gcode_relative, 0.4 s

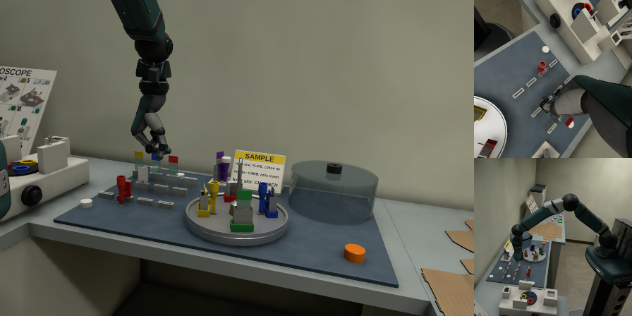R 582 -202 110, -12 -59 -80, 20 77 -60, 0, tips 37 54 115, 20 42 63, 5 44 117. Base. Camera -186 -270 313, 96 -12 -26, -10 -99 7

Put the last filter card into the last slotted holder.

G91 G1 X25.3 Y62.6 Z-12.4 A0.3 B1.4 C-4.7 S0.0
